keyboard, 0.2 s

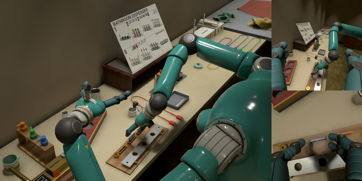R -7 896 1054, -42 86 28, 67 9 74, 52, tips 0 -35 145, 12 34 147, -12 34 146. L -96 547 843, 34 7 94, 94 -5 -33, 126, tips 0 75 145, 12 -74 147, -12 -74 147. Base. Camera 969, 0 54 84, 100 0 0

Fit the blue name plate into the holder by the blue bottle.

R> a1 f10 x1
